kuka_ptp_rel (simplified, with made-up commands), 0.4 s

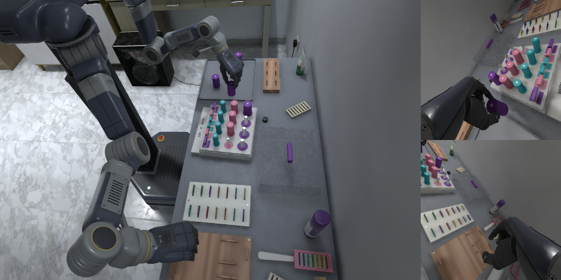R joints 61 60 15 53 26 -112 -83, 372 -632 246, 0 0 -100, 92 40 0, 17, tips 15 24 124, 15 69 126, 6 44 74, -10 40 66, -21 39 60. L joints -35 12 19 103 11 -80 -23, 448 29 127, 0 0 -100, -77 64 0, 17, tips 15 -23 124, 15 -67 126, 6 -44 69, -10 -40 61, -21 -39 55. Torso joints 635. Base. Camera 529 -756 881, -15 55 -82, 99 9 -12

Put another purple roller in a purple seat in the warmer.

R: PTP_REL {A1 -0.01, A2 -0.05, A3 0.01, A4 0.15, A5 0.02, A6 -0.07, A7 0.03}
R: GRIP(17.3)
L: PTP_REL {A1 -3.20, A2 15.83, A3 -4.82, A4 -7.67, A5 -7.59, A6 -6.39, A7 7.63}
L: GRIP(2.0)
L: SET_middle({middle_x 0.1, middle_y -0.1, middle_z -3.2})
L: SET_ring({ring_x 0.2, ring_y -0.8, ring_z -2.3})
L: SET_little({little_x -0.6, little_y -1.1, little_z -2.2})
